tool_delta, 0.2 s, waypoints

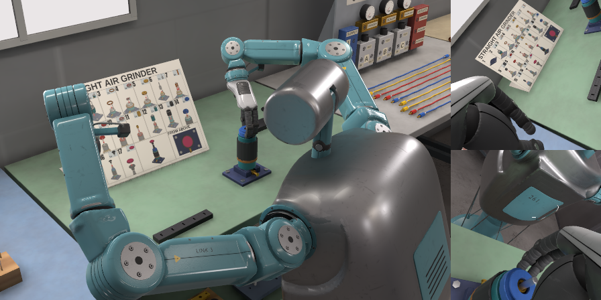R 54 713 1433, 0 100 1, 24 1 -97, 39, tips 15 20 124, 24 74 125, 6 74 125. L -264 569 944, 0 100 0, 19 0 -98, 3, tips 15 -34 124, 16 -60 126, 6 -44 74. Base. Camera 861, -1 48 88, 100 1 0

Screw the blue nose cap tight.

R500501500499500555486t503530491i498484496m500485496 L500500500500500500501t501500500i500500500m500500500 B500500500
